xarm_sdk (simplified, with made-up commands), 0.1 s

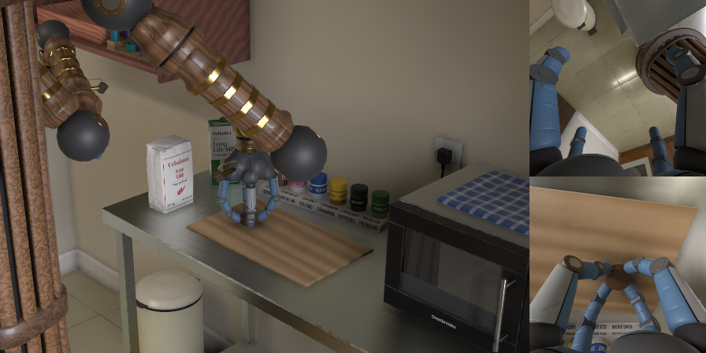R 565 -209 29, 0 0 -100, 80 60 0, 36, tips 0 -28 177, 28 0 178, 0 28 177, -28 0 177. L 439 271 163, 0 0 -100, 0 -100 0, 195, tips 0 110 179, 110 0 179, 0 -110 179, -110 0 179. Camera -1085 -1247 988, 79 47 -40, 52 -86 0
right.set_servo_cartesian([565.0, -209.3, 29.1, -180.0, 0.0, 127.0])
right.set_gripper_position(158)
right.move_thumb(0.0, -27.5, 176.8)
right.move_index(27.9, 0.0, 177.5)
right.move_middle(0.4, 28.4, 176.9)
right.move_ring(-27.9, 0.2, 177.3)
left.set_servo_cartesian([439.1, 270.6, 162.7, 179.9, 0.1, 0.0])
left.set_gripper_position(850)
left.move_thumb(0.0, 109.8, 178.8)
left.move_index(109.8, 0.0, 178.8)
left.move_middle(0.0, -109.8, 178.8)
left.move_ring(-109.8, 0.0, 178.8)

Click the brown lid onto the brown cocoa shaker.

right.set_servo_cartesian([586.9, -204.5, 44.2, -180.0, 0.0, 126.9])
right.set_gripper_position(92)
right.move_thumb(0.0, -8.9, 166.2)
right.move_index(-2.0, 0.1, 158.8)
right.move_middle(-0.6, 0.4, 159.9)
right.move_ring(1.8, 0.0, 159.6)
left.set_servo_cartesian([439.0, 270.7, 162.7, 179.8, 0.1, 0.0])
